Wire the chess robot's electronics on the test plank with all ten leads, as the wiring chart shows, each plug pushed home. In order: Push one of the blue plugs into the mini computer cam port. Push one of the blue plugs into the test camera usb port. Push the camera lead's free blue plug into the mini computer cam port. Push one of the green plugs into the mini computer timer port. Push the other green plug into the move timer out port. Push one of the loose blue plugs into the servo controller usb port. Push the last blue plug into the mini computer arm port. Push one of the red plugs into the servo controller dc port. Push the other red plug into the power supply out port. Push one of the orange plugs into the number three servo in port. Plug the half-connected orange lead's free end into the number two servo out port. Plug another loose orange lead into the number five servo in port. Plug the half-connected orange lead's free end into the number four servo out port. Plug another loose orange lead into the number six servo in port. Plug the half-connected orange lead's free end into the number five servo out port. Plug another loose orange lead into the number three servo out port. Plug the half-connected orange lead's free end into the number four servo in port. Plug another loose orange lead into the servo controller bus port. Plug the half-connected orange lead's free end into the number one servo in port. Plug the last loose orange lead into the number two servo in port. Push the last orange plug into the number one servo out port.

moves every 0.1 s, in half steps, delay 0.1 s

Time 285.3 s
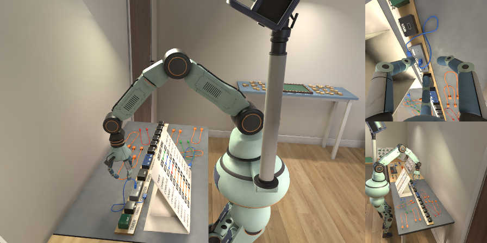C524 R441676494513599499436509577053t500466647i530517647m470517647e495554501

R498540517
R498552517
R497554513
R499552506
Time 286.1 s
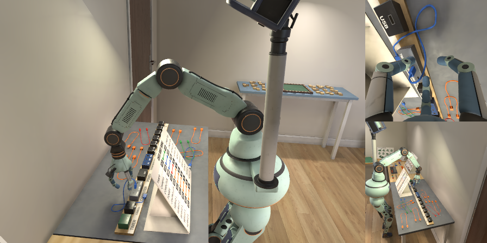C524 R441692498514599499437509577053t500466647i530517647m470517647e489565503

Rt500506500i496497500m505497500
hold
Rt500506500i496497500m505497500
Rt500506500i496498500m505497500
Rt500506500i496498500m505497500
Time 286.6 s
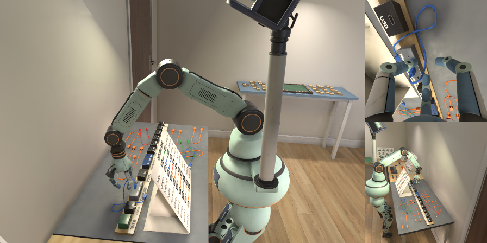C524 R441692498513599499437509577040t500473647i525514647m476514647e489565503

Rt500506500i496498500m505497500
Rt500506500i496498500m505497500
Rt500506500i496498500m505497500
Rt500506500i496498500m505497500
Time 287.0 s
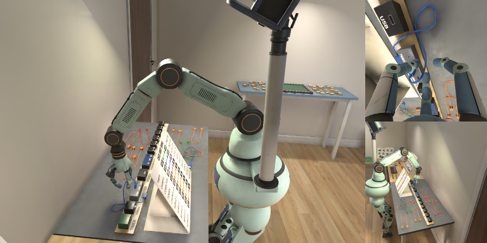C524 R441692498513599499437509577027t500481647i521512647m482511647e489565503

Rt500506500i496498500m506497499
Rt500506500i496498500m506497499
Rt500506500i496497500m505497500
Rt500506500i496497500m504497500
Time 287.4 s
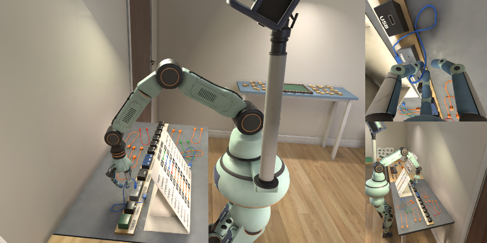C524 R441692498513599499437509577014t500488647i516510647m488507647e489565503

Rt500506500i496497500m504497500
Rt500506500i495498500m505497500
Rt500505500i495498500m505497500
Rt500506500i495498500m505497500
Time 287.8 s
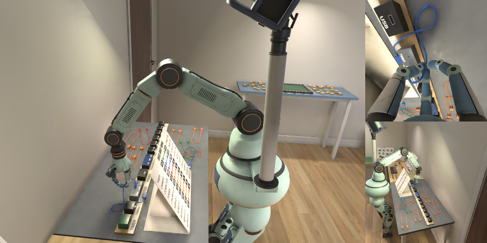C524 R441692498513599499437509577003t500494648i511507647m492505648e489565503

Rt500506499i495497500m506496499
Ri495497499m507495498
Ri495496499m507495498
Ri494496499
Ri494496499m507495497
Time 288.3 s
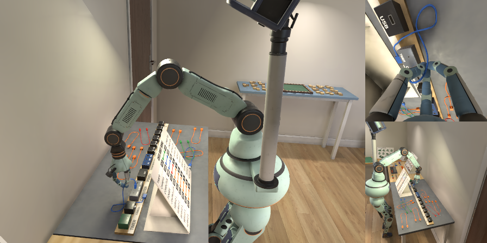C524 R441692498513599499437509577000t500495649i508505648m493505650e489565503

Ri493495499
Rt500507496i494496496m508494495
Rt500511494i490494493m513492492
Rt500514492i486492490m517489489
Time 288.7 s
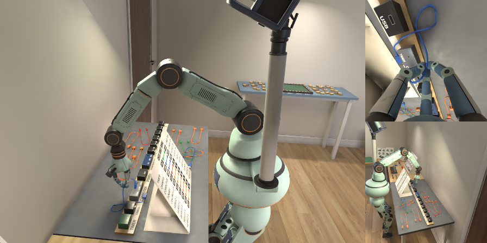C524 R441692498513599499437509577000t500495649i507504648m494504649e489565503

Rt500515492i485491490m518489489
hold
R490492500
R478482501499500502500
R467472501
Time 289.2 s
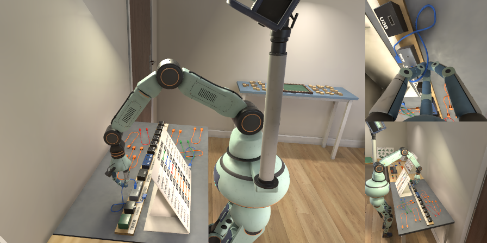C524 R438690498513599499436509577000t500495649i507504648m495505649e489565503

R459464501501500504500
R454460498501500506500
R456458496502500508500
R458456495500500508500
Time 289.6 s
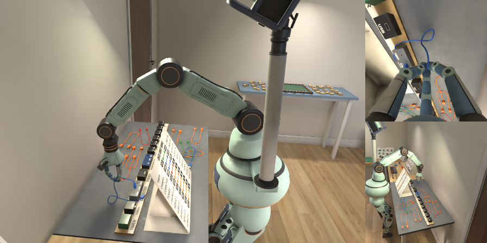C524 R430682498509600500436506577000t500495649i506504648m495504649e490564503

R459456493500500508500
R459456493502500508500
R457454492502500508500
R461458493499500506500
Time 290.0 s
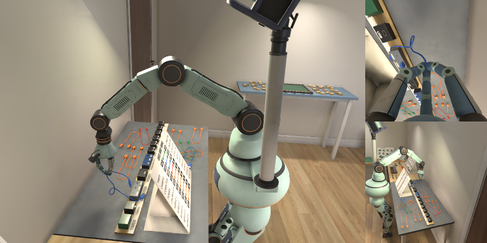C524 R421672496503600500436502577000t500495649i506504647m495504649e491562502

R461458493499500506500
R468464493
R474472496500500502500
R485484497
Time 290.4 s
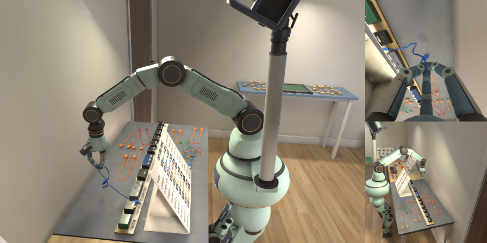C524 R414664495500600500436500577000t500495649i506504647m495504649e490562501

hold
hold
hold
hold
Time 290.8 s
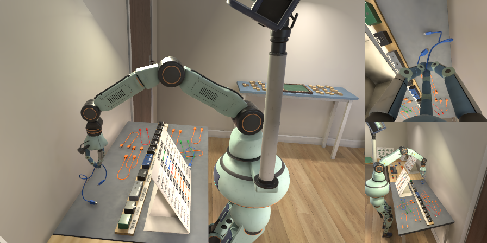C524 R413663495500600500436500577000t500495649i506504647m495504649e490562501

hold
hold
hold
hold
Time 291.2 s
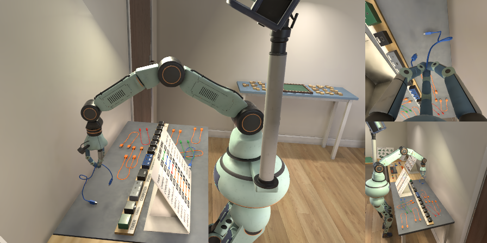C524 R413663495500600500436500577000t500495649i506504647m495504649e490562501

hold
hold
hold
hold
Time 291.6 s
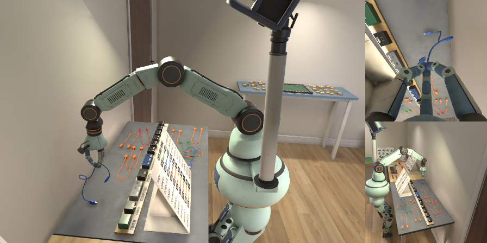C524 R413663495500600500436500577000t500495649i506504647m495504649e490562501

hold
hold
hold
hold
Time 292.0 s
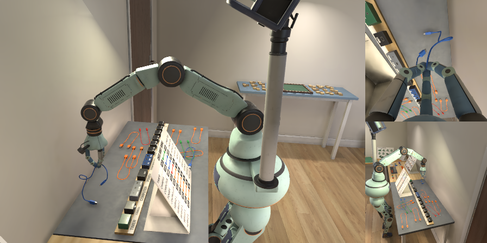C524 R413663495500600500436500577000t500495649i506504647m495504649e490562501

hold
hold
hold
hold
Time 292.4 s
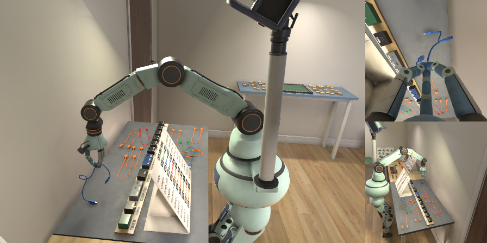C524 R413663495500600500436500577000t500495649i506504647m495504649e490562501

hold
hold
hold
hold
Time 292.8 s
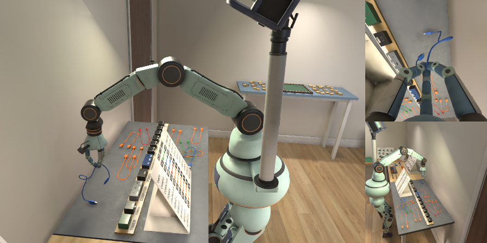C524 R413663495500600500436500577000t500495649i506504647m495504649e490562501

hold
hold
hold
R501504512500504500500
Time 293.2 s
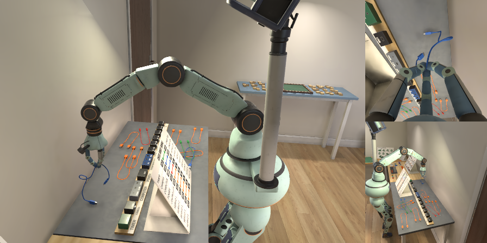C524 R413663495500600500436500577000t500495649i506504647m495504649e490562501

R502508526500510500500
R503510538500516500500
R504512544500520500500
R505514546500526500500
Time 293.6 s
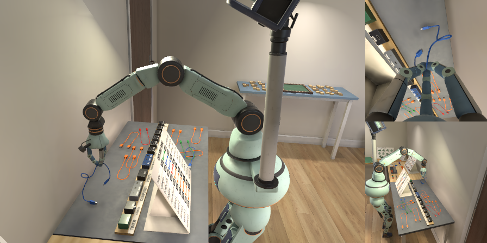C524 R414666502500600500445500583000t500495649i506504647m495504649e490563505

R505516546500528500500
R502520545500530502500
R503524540502530501500
R503526538502530500500
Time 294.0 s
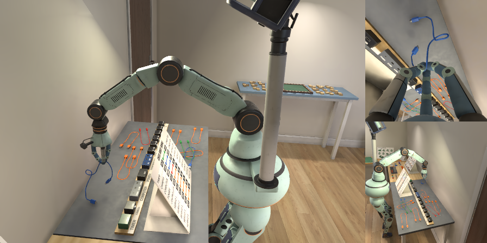C524 R414670512500600500464500593000t500495649i506504647m495504649e489564510

R501528539500532500500
R500532537500530500500
R502534534500528500500
R501534533500526500500
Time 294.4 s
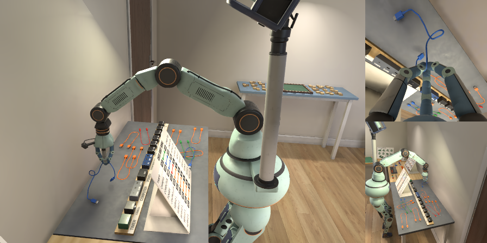C524 R415677520500600500487500599000t500495649i506504647m495504649e487568514

R499534531500522502500
R500530525500516502500
R500520518500510500500
R500510510
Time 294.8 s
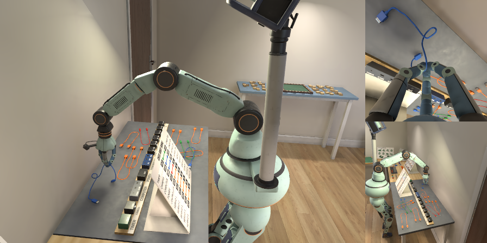C524 R415683526500600500500500600000t500495649i506504647m495504649e486572517

R499504504
R500500500
hold
hold
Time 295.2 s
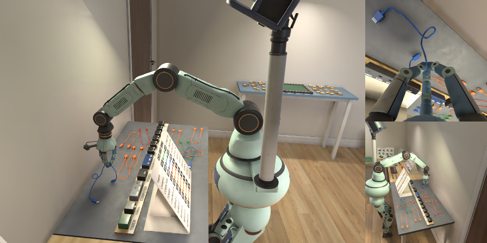C524 R415683526500600500500500600000t500495649i506504647m495504649e486572517

R500500500
R499502506
R498506519
R498510533500502500500
R497514542
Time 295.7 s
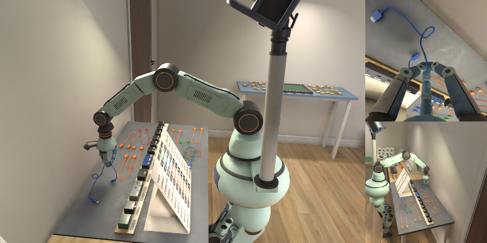C524 R414684529500600500500500600000t500495649i506504647m495504649e485574519

R497516548
R497516548
R496520546
R498524544
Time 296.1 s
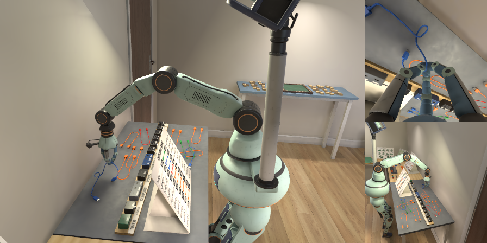C524 R414688539500600500501500600000t500495649i506504647m495504649e484579525

R496524544
R497528540
R496532538
R496532538
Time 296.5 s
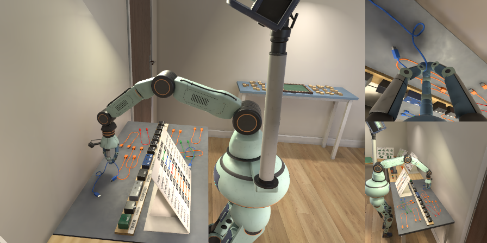C524 R413694548500600500501500600000t500495649i506504647m495504649e483586530

R496528534
R496524528
R498516517
hold
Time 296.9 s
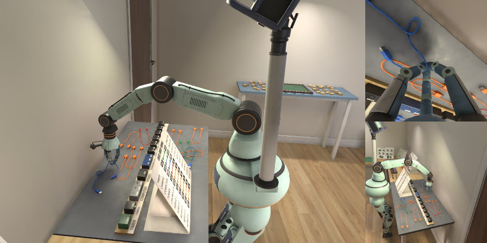C524 R412699555500600500501500600000t500495649i506504647m495504649e483592533

R500500502
hold
hold
hold
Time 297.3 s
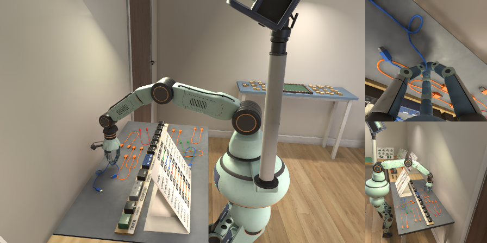C524 R412700555500600500501500600000t500495649i506504647m495504649e483592533

hold
hold
R500506502
R499514506t500508495i492495494m511493492
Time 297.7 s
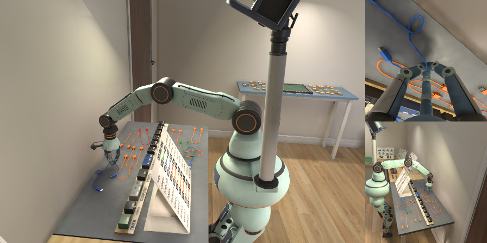C524 R412700555500600500501500600000t500495649i506504647m495504649e483592533

R500516508t500492498i505503498m496501496
R501516506t500481498i516509499m483509497
R501512504t500481499i518510500m481510498
Rt500484499
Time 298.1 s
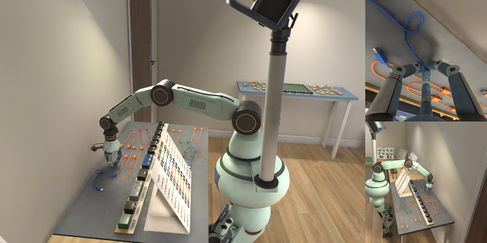C524 R412703557500600500501500600024t500480647i517510646m484510646e482595534

R500502498
R499502494t500496500
R498500490i501501500
R499500488
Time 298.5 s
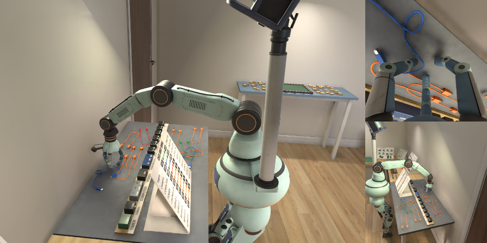C524 R412704556500600500501500600041t500472647i525514647m476514646e482595534

R499498488
R499496486
R499488486
R499478488
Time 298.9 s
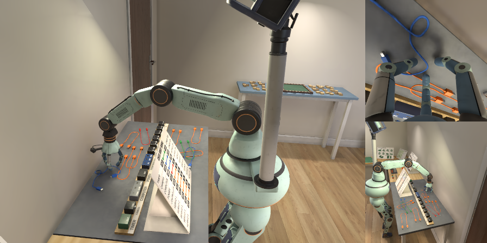C524 R412703553500600500501500600041t500471647i525514647m476514646e482593532

R500464492
R501450496
R505438503
R508438506
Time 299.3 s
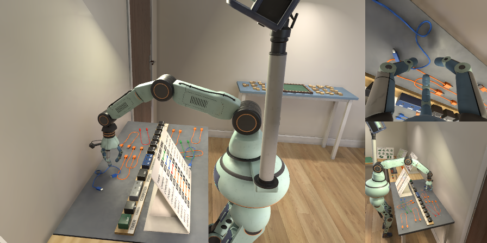C524 R412692552499600500501500600041t500471647i525514647m476514646e484585531

R506460507
R503486503
hold
hold
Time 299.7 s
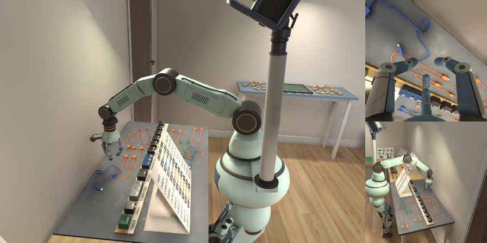C524 R413687553500600500501500600041t500471647i525514647m476514646e485581531

R506486490497488505500t500506500i495498500m504498500
R512474481492476510500
R518484473486462520500t500506500i495497500
R521506468482450527500i496498500m504498501
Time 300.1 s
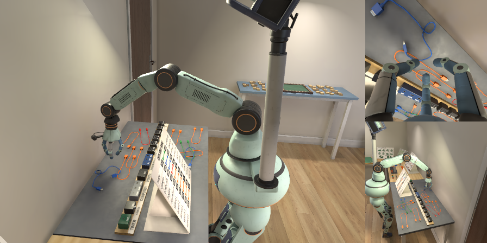C524 R415684549492600494484505599032t500477647i521512647m479512646e488573531

R522514470484448530500t500504499i496497498m504498499
R519514475487452532500t500501500i499499500m502499500
R517512477488458529500
R516512480490460529500
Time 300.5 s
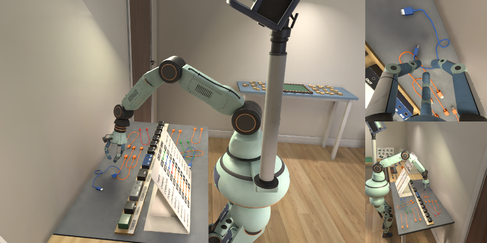C524 R419687542475594478449506586026t500479647i519511646m482511646e492567534

R514512480493462530500t500499500
R514512480493464530500
R516512480495464532500
R515512478498464533500
